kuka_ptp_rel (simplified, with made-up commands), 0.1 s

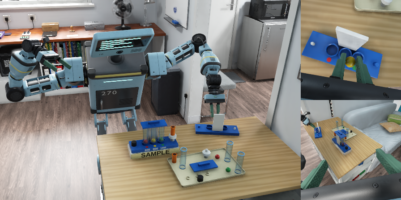R joints 65 75 39 132 -54 84 -3, 305 -296 423, 58 70 -42, 81 -53 25, 110. L joints 63 120 -55 121 -71 28 -8, 402 531 98, 53 -10 -84, -18 -98 0, 22. Torso joints 336. Base. Camera 1800 -194 975, -87 21 -46, 23 97 1

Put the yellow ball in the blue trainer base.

L: PTP_REL {A1 -0.36, A2 -0.46, A3 0.37, A4 -0.41, A5 -0.26, A6 0.10, A7 0.22}
L: GRIP(18.0)
